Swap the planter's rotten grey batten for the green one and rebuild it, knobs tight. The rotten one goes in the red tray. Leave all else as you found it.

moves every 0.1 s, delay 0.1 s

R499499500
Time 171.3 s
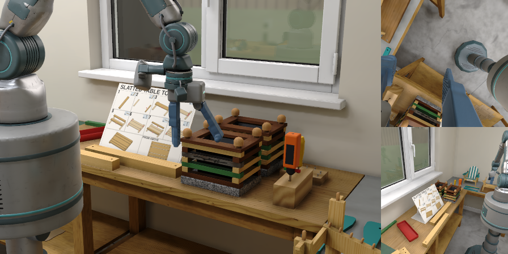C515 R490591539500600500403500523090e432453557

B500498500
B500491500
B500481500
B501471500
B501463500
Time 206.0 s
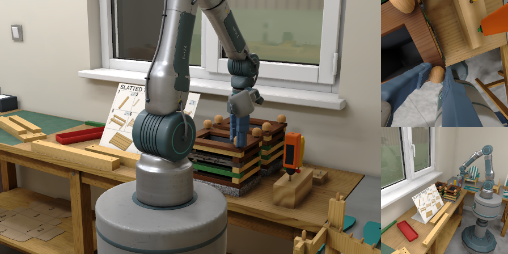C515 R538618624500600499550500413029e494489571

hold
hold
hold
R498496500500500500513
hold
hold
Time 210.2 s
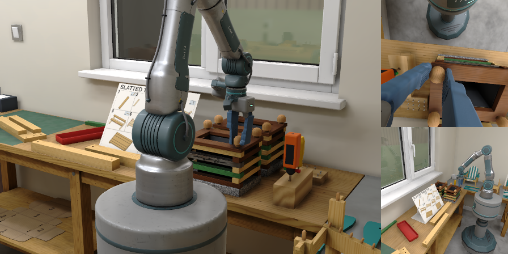C515 R533618629500600500416500554030e493489572

R498497492500444501500
R499497492500444501500
R501497493500444500500
R502496493500444500500
R503496494500444500500
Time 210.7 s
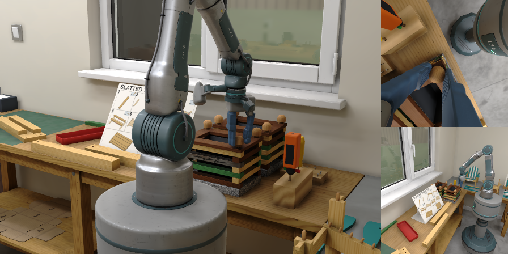C515 R532618626500600500409500459030e492488570

R505496495499444500500
R505496496499444500500
R506496497500444500500
R506496499500444500500
R507496500500443499500
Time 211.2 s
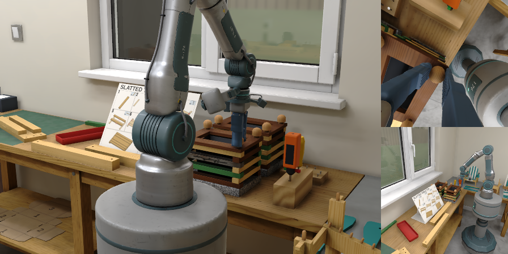C515 R535618623499600500484500401030e493488570

R506496502500443499500
R504496502500456499500
R502498501500477500500
R500499500
hold
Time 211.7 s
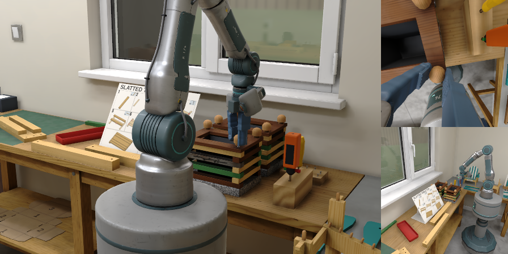C515 R538617624500600499552499415030e494488571

hold
R499486500
R498472500501501500500
R493461503501507500500
R485463506500515500500
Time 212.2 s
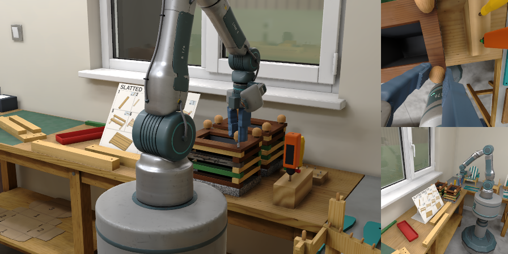C515 R537610624500600500551500414030e489487565

R473476514499528500500
R463490521499540500500
R457499524500546500500
R456500524501548501500
R456499523501548501500
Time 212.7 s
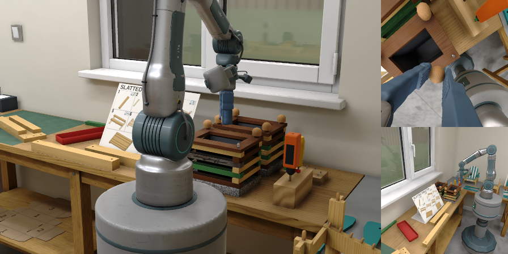C515 R522602634501600499493499400030e485487564

R456499524501548501500
R456499525501547501500
R456500524501547501500
R456499524501548501500
R456499524501548501500
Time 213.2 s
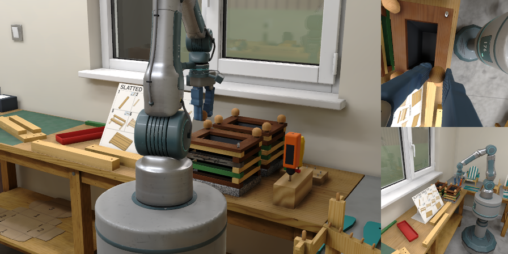C515 R500602647501600499421500439030e483487569

R456499524501548501500
R456501524501548500500
R457508524501547500500
R461518522501543501500
R473535515501530501500
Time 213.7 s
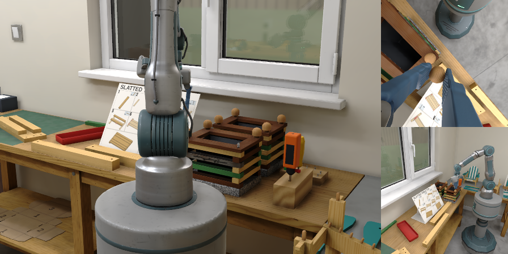C515 R477605660500600499403501525030e479490581

R484550508501518501500
R491559503501510501500
R493560503501508500500
R494559503501507500500
R494558502501508500500
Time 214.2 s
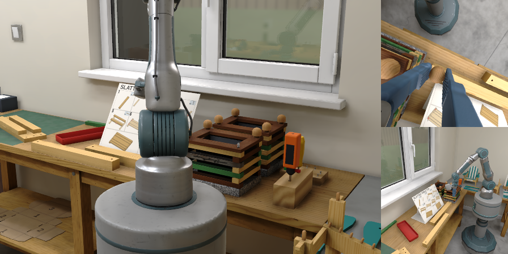C515 R471630664500600500411500545030e476498601

R494557502501508500500
R494554502500507500500
R496543501500504500500
R498530500501502500500
R500519499
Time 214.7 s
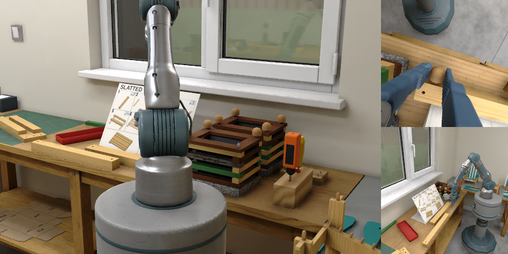C515 R468658666500600500416500554030e473511619

R501513499
R501506499
hold
hold
R500500499500500500510
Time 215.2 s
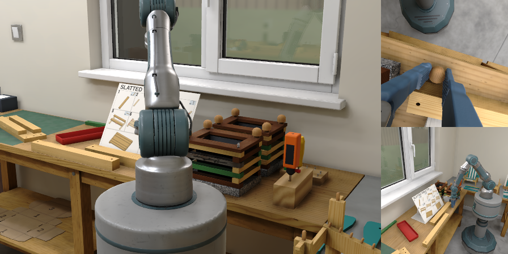C515 R468661666500600500416500555029e473513621

hold
hold
hold
R500497499
R499493500
R499483500
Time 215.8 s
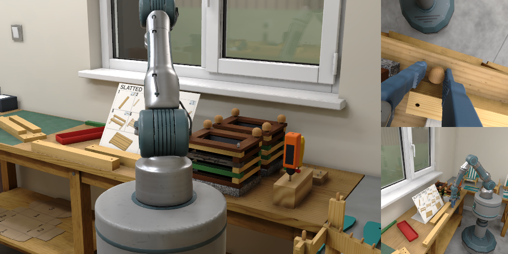C515 R468661666500600500416500555040e473512621

R500471500
R501460500500501500500
R503453500500503500500
R505447501500505500500
R507443502500507500500
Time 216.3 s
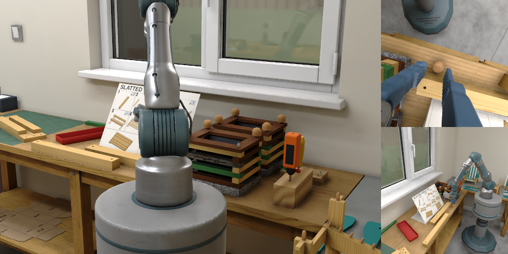C515 R469641666500600501418500558040e474502607

R508442503500508500500
R508441503499509500500
R510442503499511500503
R513443505500515500503
R520453507500523500500
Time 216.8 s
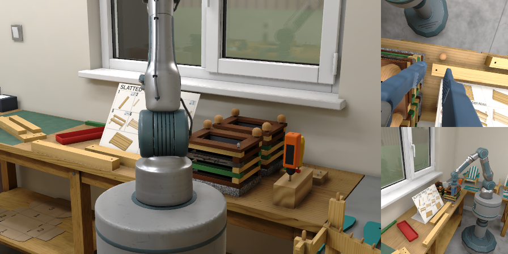C515 R473612668500600501431500572043e477493590

R529468511500533500500
R537485515499541500500
R539494516500544500500
R539499515500544499504
R539499514500544499500
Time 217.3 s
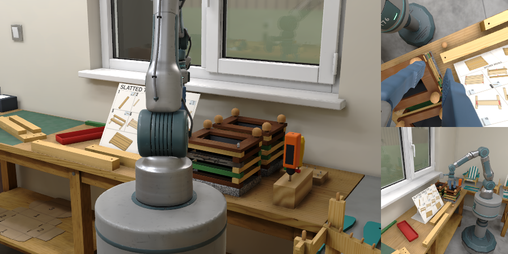C515 R489603674499600500484499599043e483494591

R539499515500544499505
R539500515500544499500
R538502514500544499500
R538504514500544499500
R533508513500538499500
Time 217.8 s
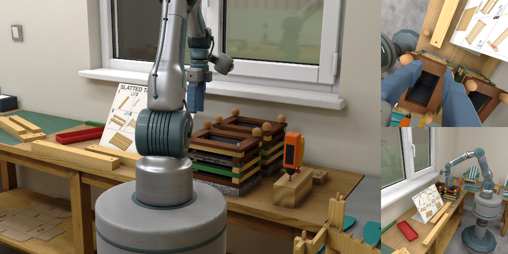C515 R509604682499600500559500581048e491498599

R523515509500527499500
R512515505500515499500
R505508501
R501500499501501499500
hold
